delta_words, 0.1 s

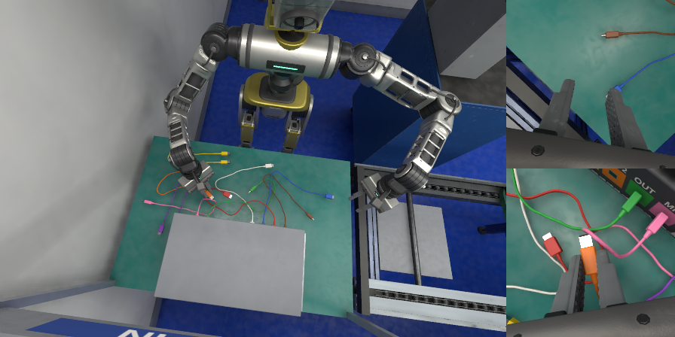R -138 868 226, 27 91 -33, -72 -4 -70, 14. L 384 780 169, -31 94 -15, -45 0 89, 34. Base. Camera 971, 4 94 35, 100 -4 0

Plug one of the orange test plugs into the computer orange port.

R right 20 up 5 near 19 cw 14 tipright 1 close 14 L right 0 B500500500
